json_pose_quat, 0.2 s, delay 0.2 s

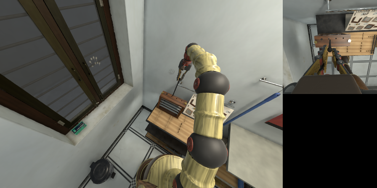R 793 8 571, 4 -1 -100, -35 -94 0, 15. Base. Camera 58 209 1157, 62 14 -77, 22 -97 0
{"arm": {"position": [0.793, 0.008, 0.571], "rotation": [0.002, 0.983, -0.180, 0.023], "gripper": 0.015}, "base": [0.000, 0.000, 0.000]}

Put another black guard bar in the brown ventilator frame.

{"arm": {"position": [0.797, 0.017, 0.565], "rotation": [0.004, 0.983, -0.180, 0.035], "gripper": 0.006}}
